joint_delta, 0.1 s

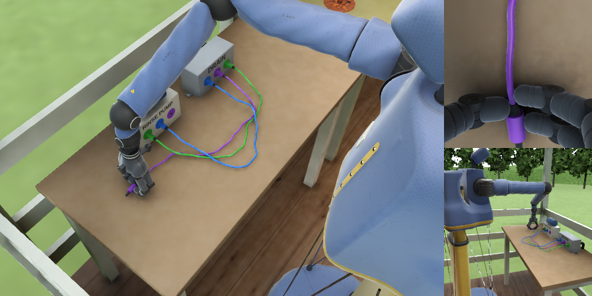R joints 92 12 -120 85 -56 4 2, 807 40 2, 2 8 -100, -95 32 0, 8, tips 0 -19 158, 15 5 159, -15 17 160. Torso joints 879. Base. Camera 242 643 1274, 22 -55 -81, -93 -37 0

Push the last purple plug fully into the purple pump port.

R499501500501502499499492t500516492i500489494m500487494 B500500500
